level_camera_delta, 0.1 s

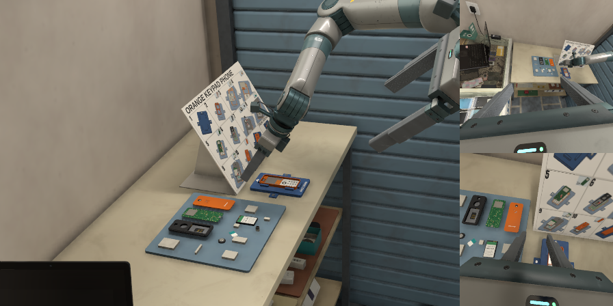R -9 823 1482, -49 84 21, 39 0 92, 55. L 223 398 878, -56 66 50, 36 -35 87, 128. Base. Camera 1757, -4 46 89, 100 8 0

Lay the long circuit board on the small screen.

R442503456500500501500 L501500500500500500500 B500500500
